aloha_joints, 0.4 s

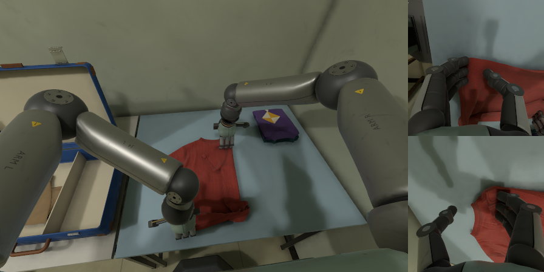R joints 94 21 -124 75 -51 -1 -32, 667 -170 793, 25 -1 -97, -97 1 -25, 75, tips 0 -47 145, 23 46 146, 0 46 146, -23 46 146. L joints 89 6 -119 127 -72 -25 34, 316 37 782, 15 1 -99, 99 8 15, 27, tips 0 23 145, 23 -22 147, 0 -22 147, -23 -21 146. Torso joints 710. Base. Head -7 49. Camera 132 -10 1434, 65 -8 -75, -12 -99 0
[1.548, 0.105, -2.074, 2.210, -1.253, -0.439, 0.591, 0.21, 0.000, 0.023, 0.145, 0.023, -0.022, 0.147, 0.000, -0.022, 0.147, -0.023, -0.021, 0.146, 1.644, 0.363, -2.172, 1.316, -0.893, -0.017, -0.562, 0.59, 0.000, -0.047, 0.145, 0.023, 0.046, 0.146, 0.000, 0.046, 0.146, -0.023, 0.046, 0.146, 0.710, 0.000, 0.000, 0.000, -0.120, 0.851]

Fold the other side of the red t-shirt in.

[1.548, 0.113, -2.077, 2.217, -1.251, -0.443, 0.589, 0.22, 0.000, 0.023, 0.145, 0.023, -0.021, 0.147, 0.000, -0.022, 0.146, -0.023, -0.021, 0.147, 1.633, 0.327, -2.181, 1.241, -0.865, 0.015, -0.638, 0.60, 0.000, -0.047, 0.145, 0.023, 0.045, 0.147, 0.000, 0.045, 0.147, -0.023, 0.045, 0.147, 0.710, 0.000, 0.000, 0.000, -0.119, 0.849]
